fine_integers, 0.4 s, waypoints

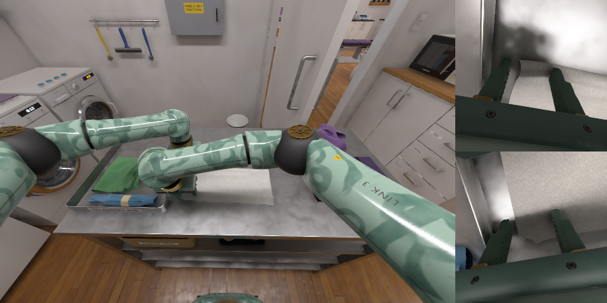R 428 143 16, 26 -4 -96, 0 -100 5, 52. L 529 141 14, -3 -5 -100, 0 -100 5, 51. Base. Head 0 45. Camera 163 0 476, 71 0 -71, 0 -100 0
42817,14275,1587,30698,141,4045,5190,52862,14124,1379,30961,-23,-451,5125,0,0,0,-1,7858

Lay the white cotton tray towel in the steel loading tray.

42865,14200,1203,30702,148,4041,5190,52807,14037,1024,30966,-18,-442,5120,1,16,0,-13,7860
